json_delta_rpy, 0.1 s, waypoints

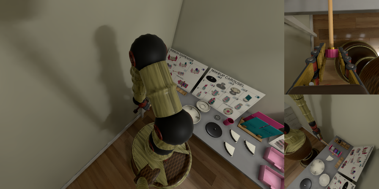R 306 -188 61, 0 -32 -95, -100 -5 1, 28. Base. Camera 26 141 928, 40 -39 -83, -69 -72 0

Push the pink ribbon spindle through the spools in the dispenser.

{"arm": {"position": {"x": 0.3, "y": -22.6, "z": -0.1}, "rotation": {"roll": -0.9, "pitch": 0.1, "yaw": -0.1}, "grip": 0.17}, "base": {"forward": -0.1, "left": -0.2, "turn_left": 0.1}}
